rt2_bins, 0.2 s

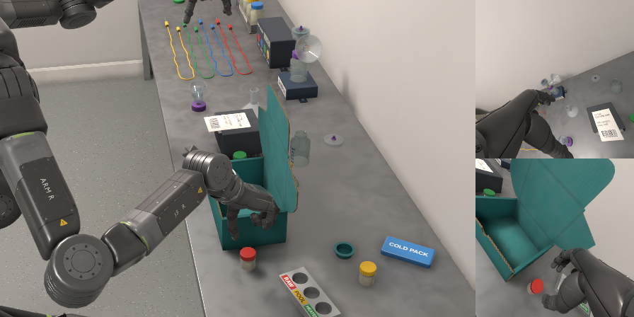R 408 -389 111, 0 0 -100, 100 0 0, 53, tips 15 13 125, 24 81 126, 6 81 125, -10 40 66, -21 39 59. L 603 129 355, 0 0 -100, -100 0 0, 96, tips 15 12 123, 24 -105 124, 6 -106 125, -10 -40 66, -21 -39 60. Base. Camera -165 -1276 1009, 43 70 -57, 85 -52 0

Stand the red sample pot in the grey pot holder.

0 128 129 116 128 128 128 113 128 128 128 128 128 128 128 128 128 128 128 128 128 128 128 128 128 128 128 128 128 0 128 128 128 128 128 128 128 128 128 128 128 128 128 128 128 128 128 128
